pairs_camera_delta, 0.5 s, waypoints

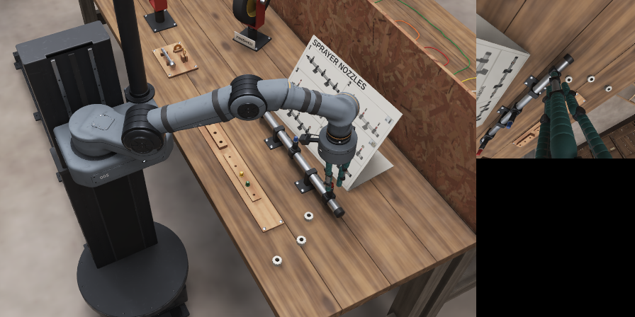R 269 68 1626, 4 64 77, 42 69 -59, 26. Base. Camera 1426, 0 -64 -77

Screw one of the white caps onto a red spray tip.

position x=-4 y=-4 z=-15 rotation rx=+0.0 ry=+0.0 rz=-0.1 grip=-1
